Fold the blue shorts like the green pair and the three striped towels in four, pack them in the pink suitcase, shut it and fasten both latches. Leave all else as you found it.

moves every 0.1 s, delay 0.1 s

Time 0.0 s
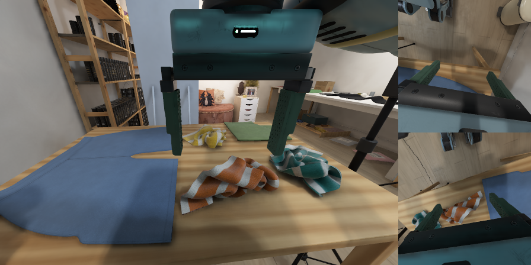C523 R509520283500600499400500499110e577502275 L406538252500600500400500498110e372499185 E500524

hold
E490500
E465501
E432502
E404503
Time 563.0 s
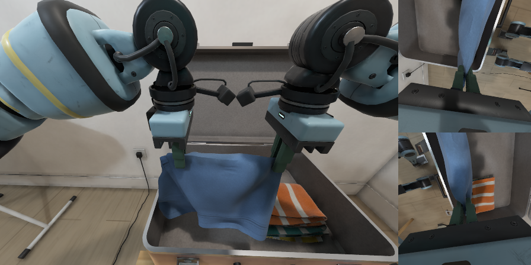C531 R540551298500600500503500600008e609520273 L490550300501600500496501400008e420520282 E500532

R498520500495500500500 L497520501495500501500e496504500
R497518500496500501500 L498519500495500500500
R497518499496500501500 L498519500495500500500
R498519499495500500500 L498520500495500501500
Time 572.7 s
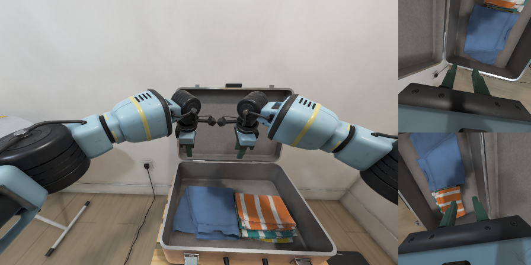C531 R539587353500598517503483598036e593542288 L490586355503598519496519402036e435537291 E500532

R500477500e496479498 L500478500e506478497
R500477500e496479498 L500478500e506478497
R500478500500500499500e496479498 L500479500e506479497
R500480500e496480498 L500480500e506480497
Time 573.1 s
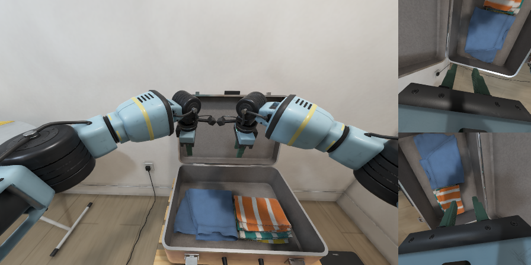C531 R539587355500598517503483598036e592544289 L490586358503598519496519402036e436538292 E500532

R500482500e497481498 L500483500e506481497
R500486500e497483498 L500487500e506484497
R500491500e498488498 L500492500499500501500e505489498
hold
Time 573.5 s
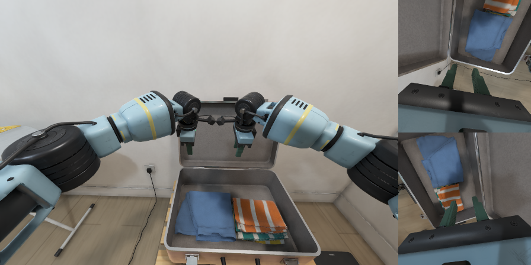C531 R539589358501598517504483598036e590545291 L490588360503598519496519402036e438540293 E500531

R500501500
L500499500
hold
hold
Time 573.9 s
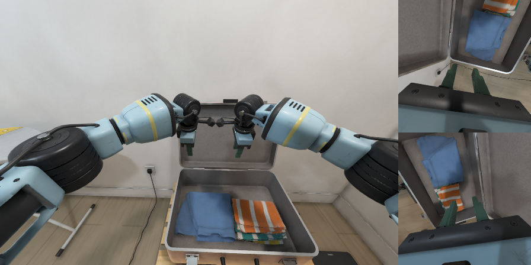C531 R539590358500599517504483598036e590546291 L490589360503598518496518402036e438541293 E500532

R500493501502505502540 L493500492499494500500
R500487502505510505540 L486500484499488500500
R500484502506512507540 L481500481498485500500
R501485502506512507540 L482500481498485499500
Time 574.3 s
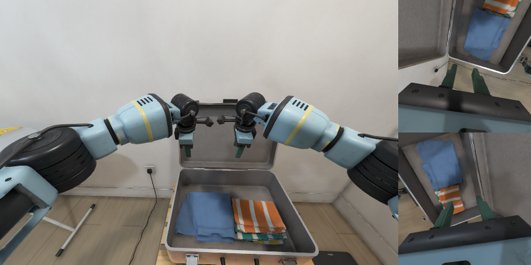C531 R539586359497598521514479597068e593545290 L486589356501598517507517402036e430540293 E500532

R502486502506512507535 L483501482499486499500
R501486502506512507500 L483501482499486499500
R501485502505512508500 L482501481498486499500
R501485502505512508500 L482501481498486499500
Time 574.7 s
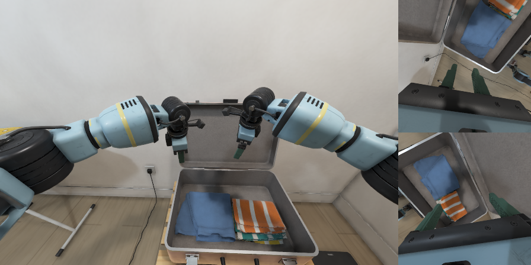C531 R540580359492595531533474591110e598544288 L479589348499599515528515405036e419541291 E500532

R501486502505512507500 L483501481498486499500
R501486502506513507500 L483501481498486499500
R501485502506513507500 L483501481498486499500
R502485502506512507500 L483500481499486499500
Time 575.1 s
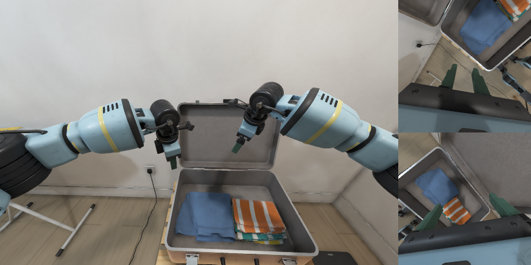C531 R540574360488591540552472580110e602544286 L472590340498599513547512413036e410541288 E500532

R502485502505512507500 L483500482499486499500
R501486502505512507500 L484501482498487499500
R501486503506512507500 L483501481498487499500
R502485503506512507500 L483501481498486499500
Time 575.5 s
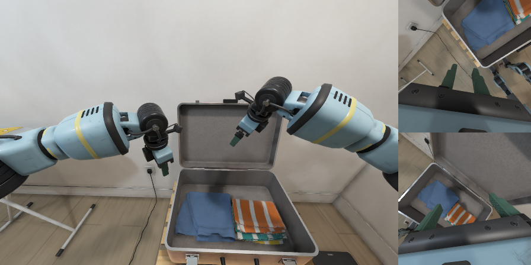C531 R541568361487587548567472569110e604543285 L465590333497599510562510423036e403542286 E500532

R502485502505512507500 L483501481498486499500
R502485502505512507500 L484501481499486499500
R502486502506512507500 L483501481499486499500
R502485502506512507500 L483501481498486499500
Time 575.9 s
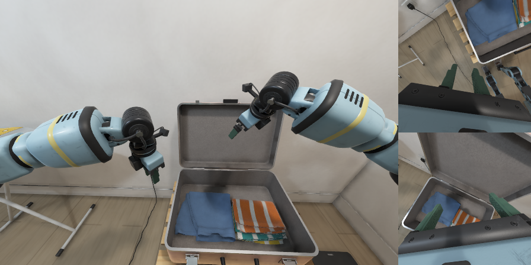C531 R542562362488581557581475553110e605543284 L458591324497600508577507437036e395543281 E500532

R502485502506512507500 L483501482498486499500
R502485502506512507500 L483501482498486499500e481498486
R502486501505512507500 L483501481499486499500
R503485501505512507500 L483501481499486499500
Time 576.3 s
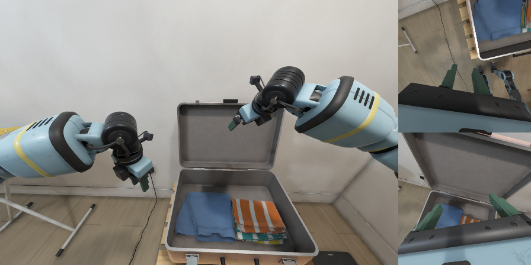C531 R543555363491574567592481533110e607542284 L450592315497600505590504457036e385543274 E500532

R503485502506512507500 L484501481498486499500
R502485502506512507500 L484500482498486499500
R502486502505512507500 L483501482498487499500
R503485502505512507500 L483501481498486499500
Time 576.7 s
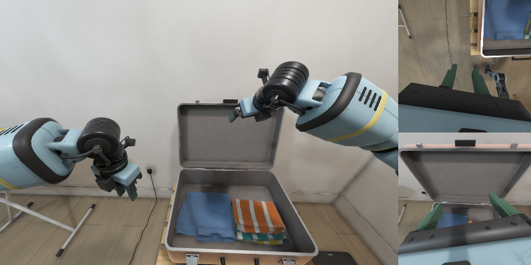C531 R544549364496568574598490514110e606541284 L443592307498600502597502476036e377544267 E500532

R503485501506512507500 L483501481499486499500
R503486501506512507500 L485501482499487500500
R502491501 L490501489499492500500
R500497501501502501500
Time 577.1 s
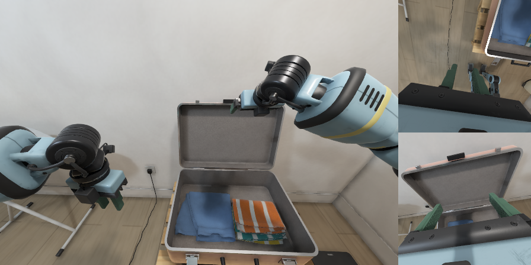C531 R545543365503562579600499497110e605540285 L437593299499600500600501496036e372545260 E500532

L500500500
R500501500500500500500
B501500500
B510501496
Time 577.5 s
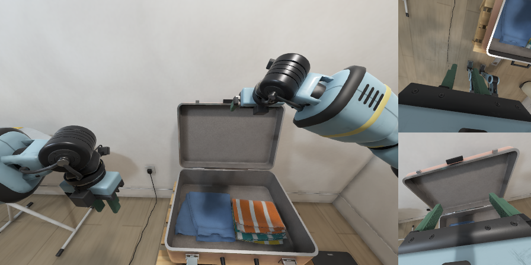C531 R545543365503561579600500496110e605541285 L436593299499600500600501496036e372545260 E500532

B524503491
R500502504 B537505486
B542505484
B535504486
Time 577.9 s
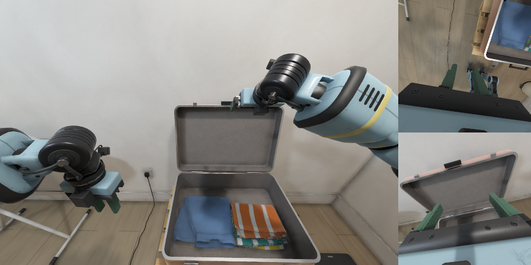C531 R545543365503561579600500496110e605541286 L437593299499600500600501496036e372545263 E500531

B519502493
hold
hold
hold
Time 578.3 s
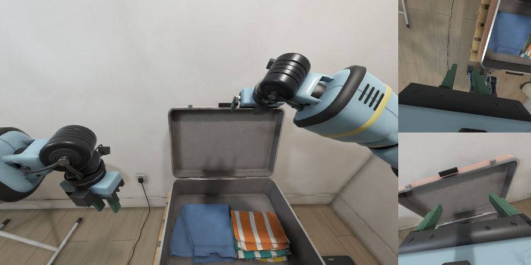C531 R545543365503561579600500496110e604540284 L437593299499600500600501496036e372545260 E500532

hold
hold
hold
hold
